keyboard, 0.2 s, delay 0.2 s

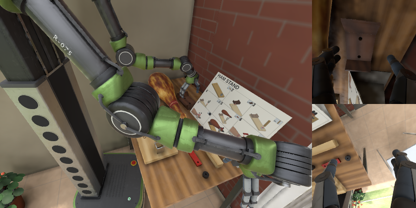R 269 511 244, 0 100 0, 7 0 -100, 126, tips 0 -75 146, 12 74 147, -12 74 147. L 235 573 870, 0 100 0, 92 0 39, 113, tips 0 66 146, 12 -65 146, -12 -65 146. Base. Camera 646, 0 61 79, 100 0 0

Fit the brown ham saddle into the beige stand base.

L> a4 f16 s3 e1
